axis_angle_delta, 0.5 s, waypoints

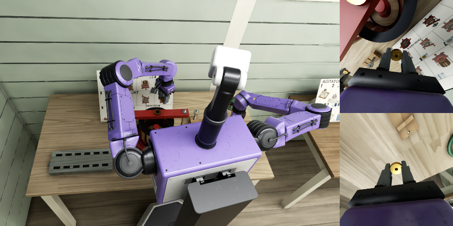R 362 -375 99, 1 0 -100, 83 -56 1, 29. L 502 -4 234, 1 0 -100, 90 44 1, 30. Base. Camera -317 287 1198, 58 -24 -78, -27 -96 9

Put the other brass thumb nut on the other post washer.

right position: 3.4 11.5 9.8; rotation: -0.01 0.02 1.00 31.6; gripper: 1.9
left position: -6.4 15.4 7.2; rotation: 0.00 0.02 1.00 35.8; gripper: 2.0
